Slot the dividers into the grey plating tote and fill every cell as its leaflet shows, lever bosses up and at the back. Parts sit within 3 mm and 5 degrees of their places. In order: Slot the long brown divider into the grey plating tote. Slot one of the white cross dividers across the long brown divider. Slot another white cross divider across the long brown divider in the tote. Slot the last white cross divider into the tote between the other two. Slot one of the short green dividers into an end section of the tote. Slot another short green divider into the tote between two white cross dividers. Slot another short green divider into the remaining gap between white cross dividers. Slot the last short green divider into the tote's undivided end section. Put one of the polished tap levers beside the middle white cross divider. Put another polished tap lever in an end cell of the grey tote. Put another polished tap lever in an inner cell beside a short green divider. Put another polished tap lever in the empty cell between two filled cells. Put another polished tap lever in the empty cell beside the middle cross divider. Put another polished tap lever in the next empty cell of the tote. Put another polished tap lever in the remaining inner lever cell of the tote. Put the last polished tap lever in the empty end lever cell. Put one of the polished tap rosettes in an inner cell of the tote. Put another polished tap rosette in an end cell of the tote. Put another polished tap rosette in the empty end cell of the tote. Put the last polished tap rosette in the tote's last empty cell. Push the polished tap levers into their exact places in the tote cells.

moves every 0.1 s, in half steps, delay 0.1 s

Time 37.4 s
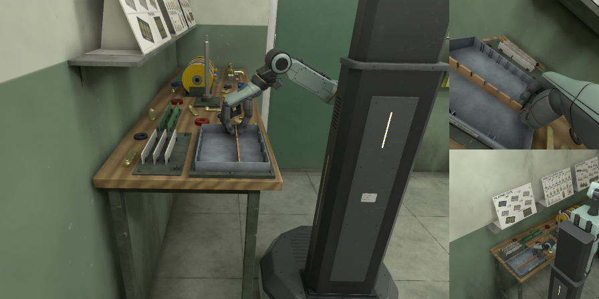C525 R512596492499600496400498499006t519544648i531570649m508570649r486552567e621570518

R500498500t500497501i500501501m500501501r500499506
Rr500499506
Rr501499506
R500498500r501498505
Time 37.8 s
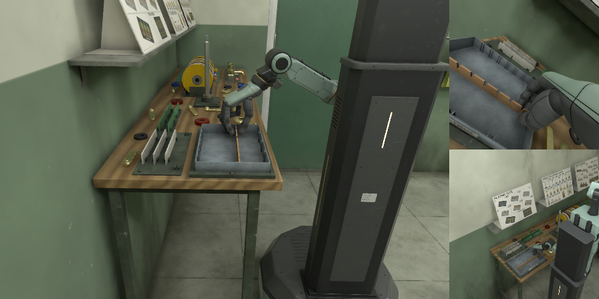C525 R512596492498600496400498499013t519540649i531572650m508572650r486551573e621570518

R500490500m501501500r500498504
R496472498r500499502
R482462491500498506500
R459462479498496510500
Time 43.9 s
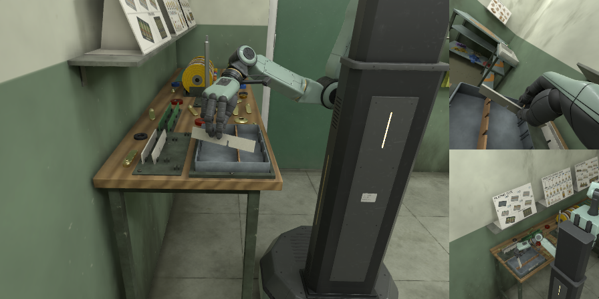C525 R497581449484595472462468413000t519547649i531564650m508565650r487551568e591566511

R517502489525458492500
R515502490522466495500
R511500491517474496500
R506500495510482497500
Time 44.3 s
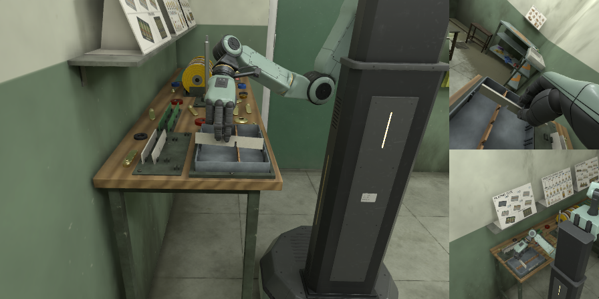C525 R501582447495599487491487401000t519547649i531564650m508565650r487551568e578561506

R503500497506490498500
R502500499503494497500
R502500499502498499500
hold
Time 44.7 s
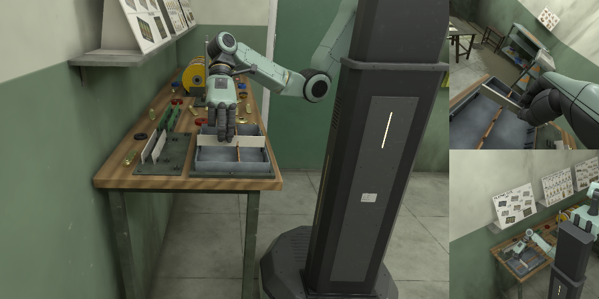C525 R501582447498600493500493400000t519547649i531564650m508565650r487551568e574559504

hold
R502504499500506500500
R500508497500512500500
R500508497
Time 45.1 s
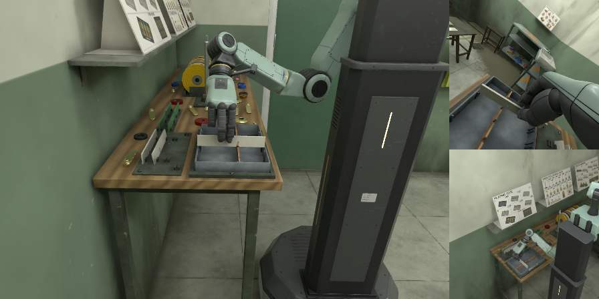C525 R502583447498600493498493400000t519547649i531564650m508565650r487551568e575559504

R500506500498502501500
R501508502498500504500
R503510500500500506500
R506508500
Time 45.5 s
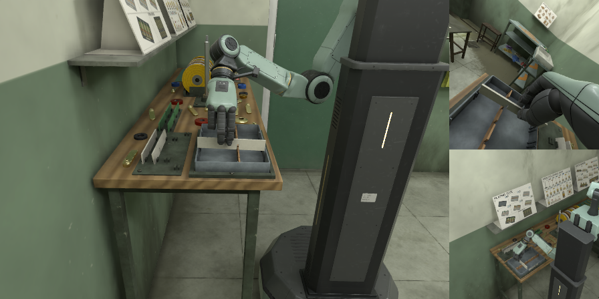C525 R502584446496600492495492400000t519547649i531564650m508565650r487551568e577561505

R507506499
R504506499500500497500
R500508500500500494500
R497510500501500492500
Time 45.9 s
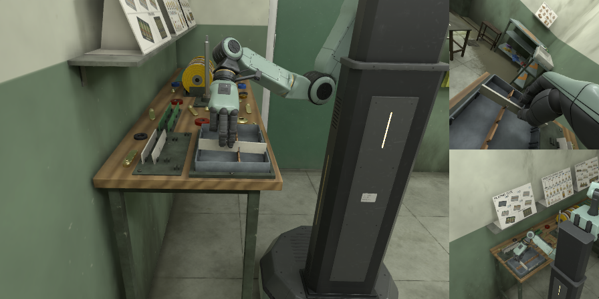C525 R503586446495600493495492400000t519547649i531564650m508565650r487551568e578561505

R496508501499500493500m499491495r500501499
hold
R500502500
hold
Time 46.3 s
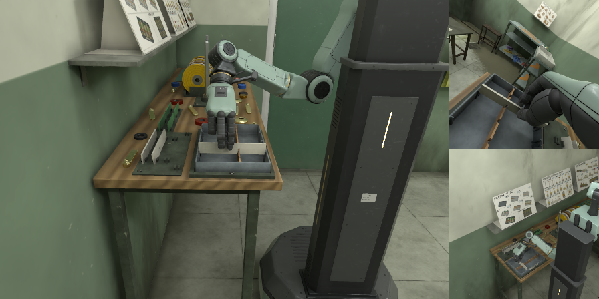C525 R502588446500600492495492400000t519547649i531564650m507565649r487552567e577560505

R500500500502500499500
hold
R500500500
hold
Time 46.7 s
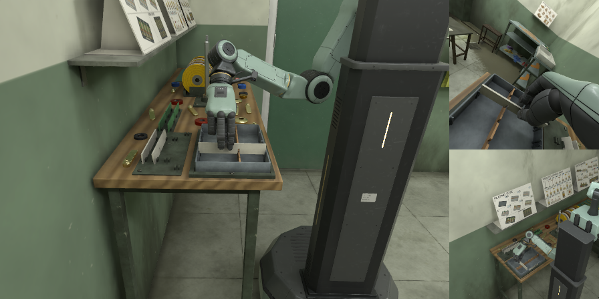C525 R502588446501600493495493400000t519547649i531564650m507565649r487552567e576560505

R500504500
R500508500
R500512500
R500512500
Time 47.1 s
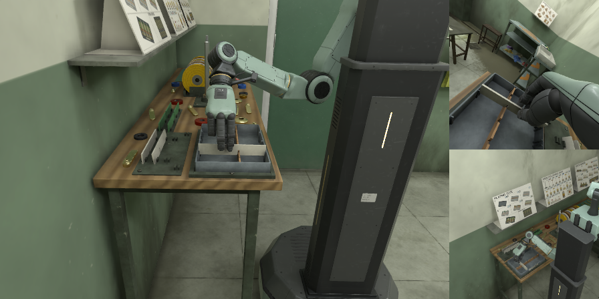C525 R502589446501600493495493400000t519547649i531564650m507565649r487552567e576560505

R500512500
R502510499
R503510500
R501512502
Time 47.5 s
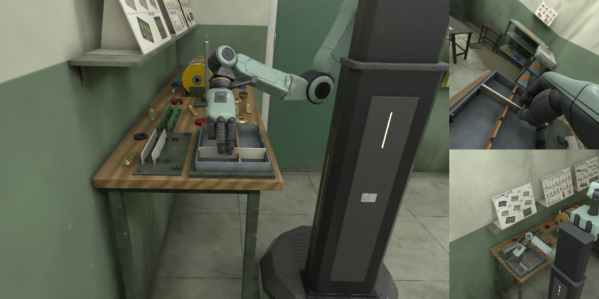C525 R502592446501600493495493400000t519547649i531564650m507565649r487552567e577561505

R500512500
R500510500
R500508500
hold
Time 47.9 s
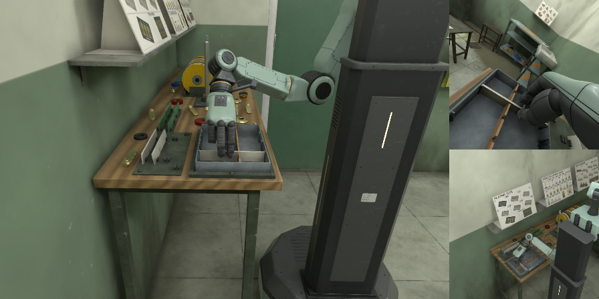C525 R502594446501600493495493400000t519547649i531564650m507565649r487552567e578561505

hold
R500500500t502518493i498490496m500492496
Rt501508497i499496498m500496498
Rt500499500i499500500m499500500
Ri500501500m500501500
Ri500501500m500501500
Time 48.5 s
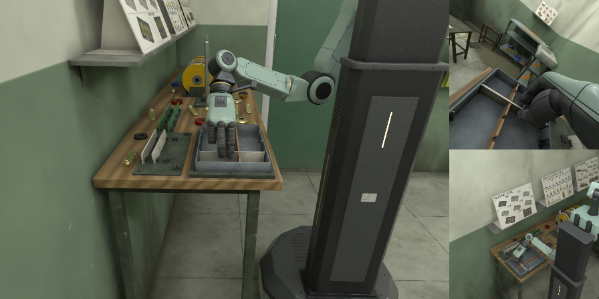C525 R502594446501600493495493400000t519546649i531565650m507566649r487552567e578561505

Rt501500500i500501500m500501500
Rt500499500i500502500m500502500
Rt500494500i500507500m500506500r500499502
Rt500493500m501506500r500498506
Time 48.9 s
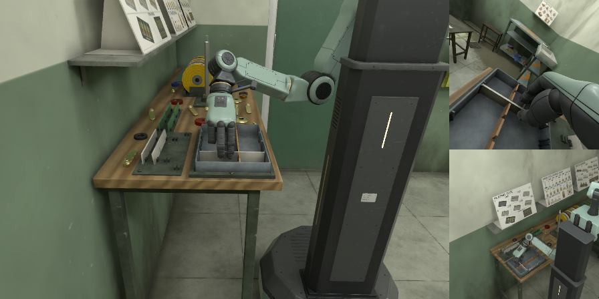C525 R502595446501600493495493400003t519545649i531566651m507568650r487552567e578561505

Rt501496500r500497509
Rm501501500r500498508
Rm500499500r500499506
Rm500499500
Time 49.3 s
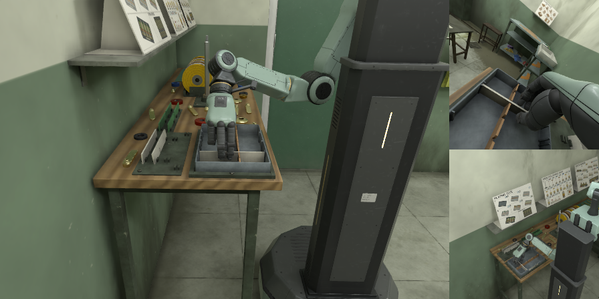C525 R502595446501600493495493400015t519539649i531573650m508574650r487548576e578561505

Rr500500502
hold
R500498500r500500501
hold
R498484501500502500500
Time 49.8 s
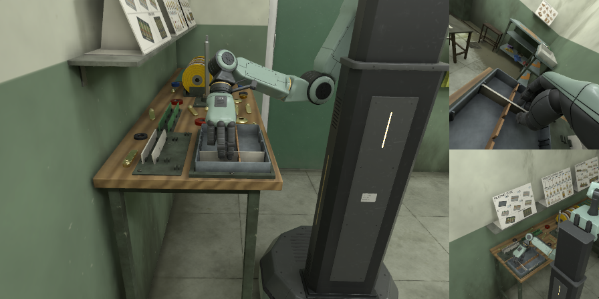C525 R502594446501600493495493400014t519539649i531573650m508573650r487548579e578561505

R494466502500504500500
R472462513494516500500
R445472528490534498500
R418484543486554496500
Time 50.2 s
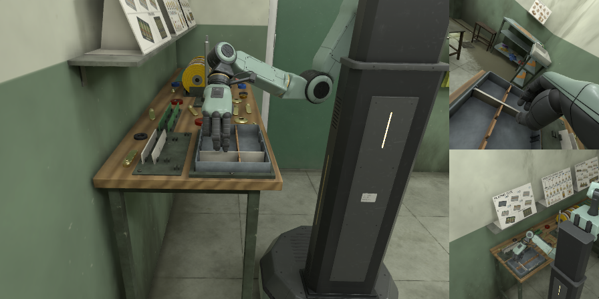C525 R498588448500600490485490402014t519539649i531573650m508573650r487548580e576560506

R396494551485570497500
R390500553487578497500
R399504548493580498500
R413504539500578497500
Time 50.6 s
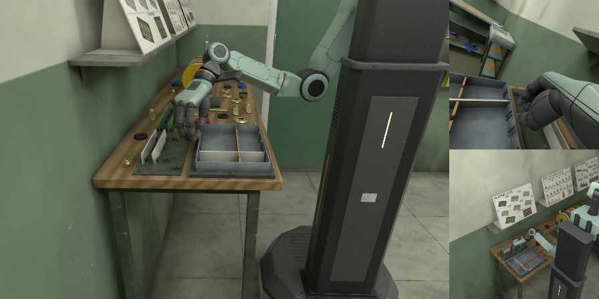C525 R476587459496598482438483424014t519539649i531573650m508573650r487548580e574560510

R425504532506574498500
R432504525509570498500
R443504519513566497500
R453502516513558497500
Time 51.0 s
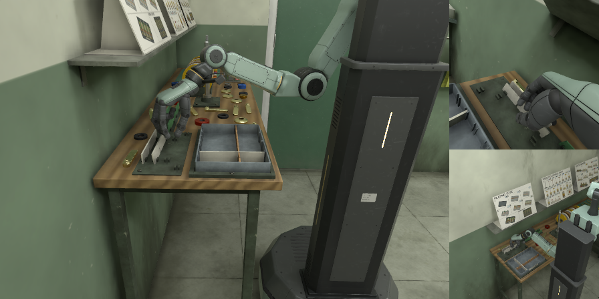C525 R460588466492599489406489467014t519539649i531573650m508573650r487548580e572558507

R465502511512546498500
R477502506510532499500
R487502506507522499500
R493502504504512499500
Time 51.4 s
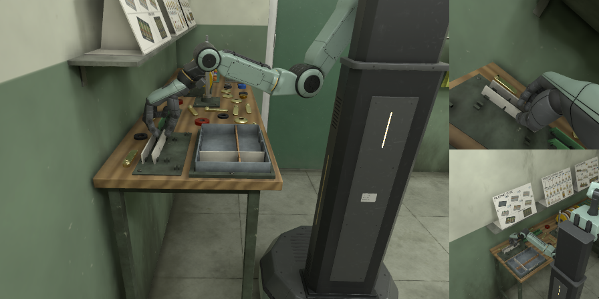C525 R452588469493600498400493496014t519539649i531573650m508573650r487548580e567555501

R497500500503504500500
hold
hold
hold
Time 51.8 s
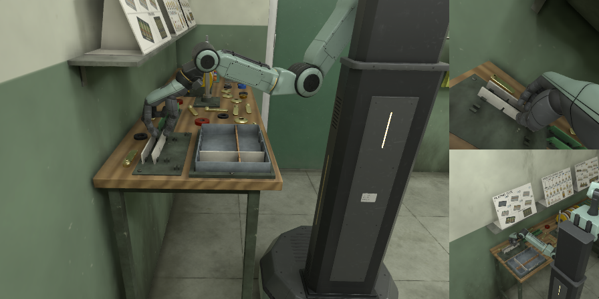C525 R452588469493600500400493500014t519539649i531573650m508573650r487548580e566554500

R500512500
R500524500
R500524500
R499518498
R499514498
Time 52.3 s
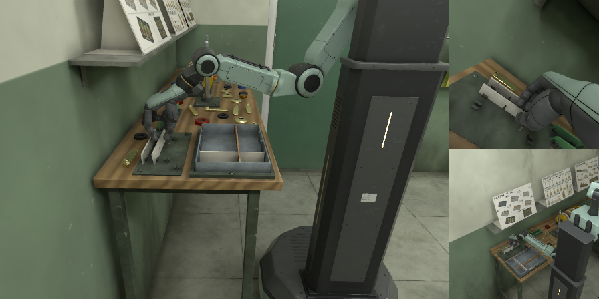C525 R452592469493600500400493500014t519539649i531573650m508573650r487548580e566554500

R500510500
hold
hold
Rt500504500i500495500m500498501
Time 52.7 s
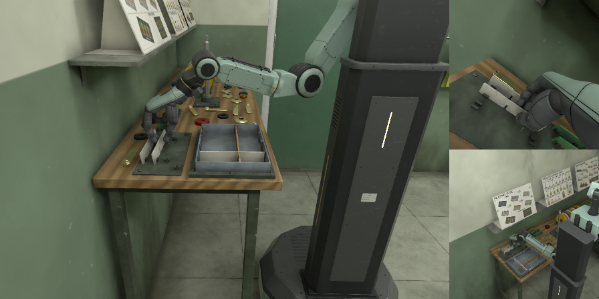C525 R451594469492600500400492500014t519539649i531573650m508572649r487548580e566554500

Rt500505500i500493500m500496501
Rt500505500i500493499m500496500
Rt500505500i499493499m500495500
Rt500505500m500495500
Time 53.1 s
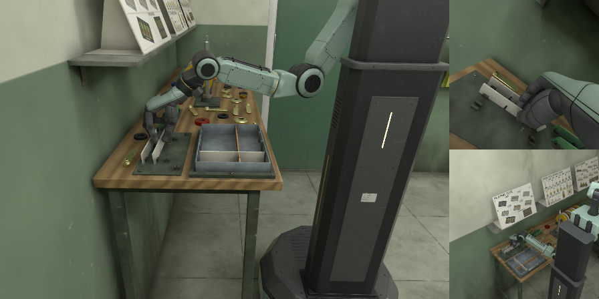C525 R451593469492600500400492500004t520544649i531567650m508568650r487548580e566554500

Rt500500499i500499500
Rt500505498i499497499m500499499
Rt501513496i499494498m500497498r500500498
Rt502521493i498491496m499494496r500500496
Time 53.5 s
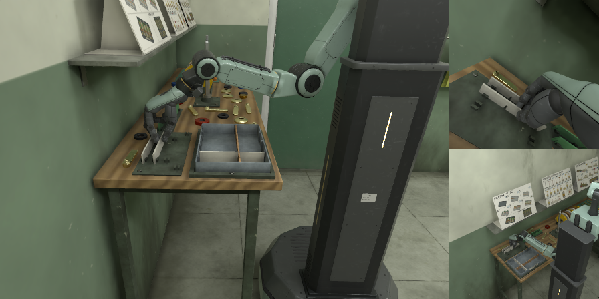C525 R451594469492600500400492500001t519544649i531564650m508564649r487548580e566554500

Rt502522492i498490496m499493496
Ri497489496m499492496r500500496
Rr500500497
Rr500500497
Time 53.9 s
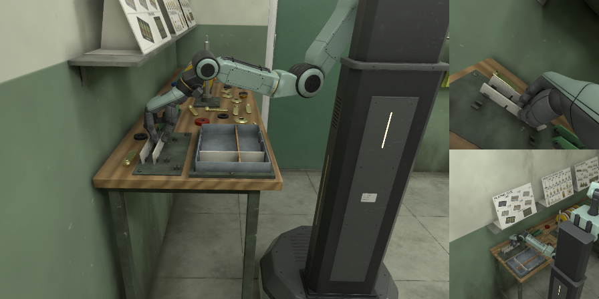C525 R451594469492600500400492500000t519547648i531564650m507565649r487548575e566554500

Rr500501497
hold
R501494502r500501497
R501474502
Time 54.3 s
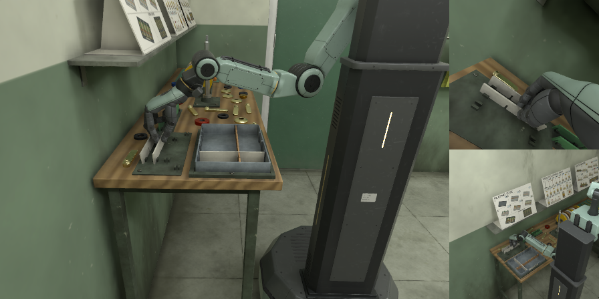C525 R451594469493600500400493500000t519547648i530564650m507565649r487549571e566554500

R513454503499494498500r500501497
R535444502497482497500
R556452505497468497500
R569468505499452496500r500502499
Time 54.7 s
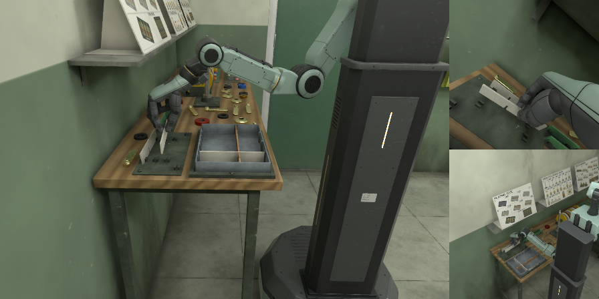C525 R457584469494600498401493491000t519547648i530564650m507565649r487550568e567555501

R568478503500444497500
R558478501500442500500
R547478500500446503500
R537480498500454503500
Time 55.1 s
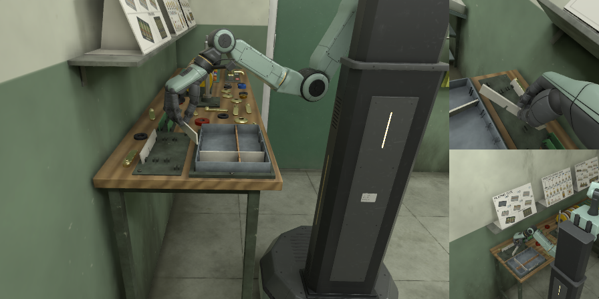C525 R470578469494600496413493452000t519547648i530564650m507565649r487552567e574559507

R527484498501462502500
R520488499501472502500
R513492500500482500500
hold
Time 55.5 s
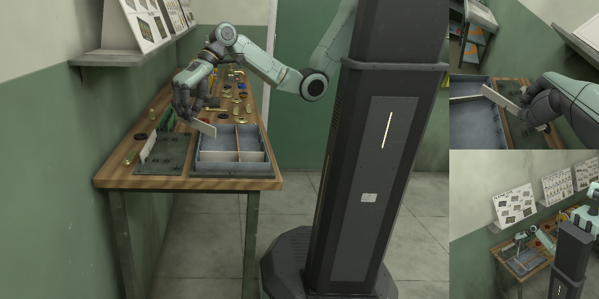C525 R476575469493600495428492431000t519547648i530564650m507565649r487552567e574560509

hold
hold
B504500501
B515500503
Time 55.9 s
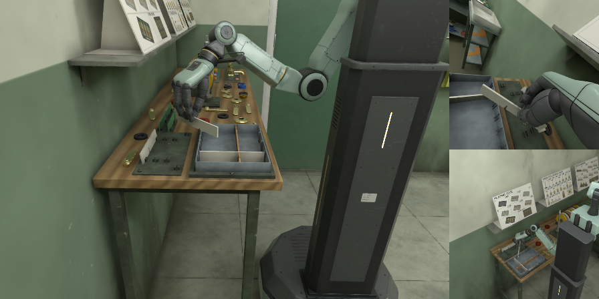C525 R476575469493600495429492430000t519547648i530564650m507565649r487552567e573559510

B528500506
B536500508
B535500508
B525500506
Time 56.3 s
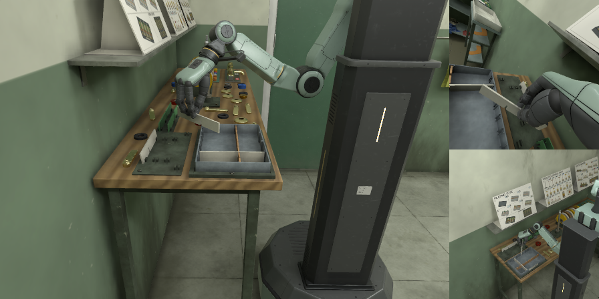C525 R477575480493600495430492429000t519547648i530564650m507565649r487552567e573559519

B511500503
hold
hold
hold
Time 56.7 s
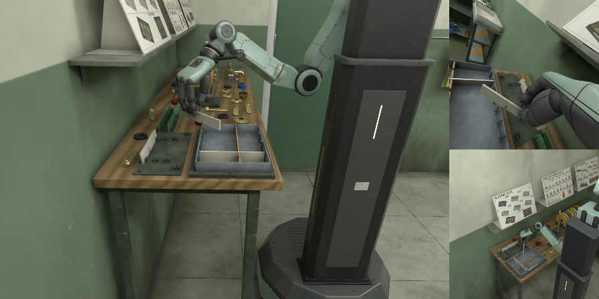C525 R477575482493600495431492428000t519547648i530564650m507565649r487552567e573559526

hold
hold
hold
R503500497500498500500
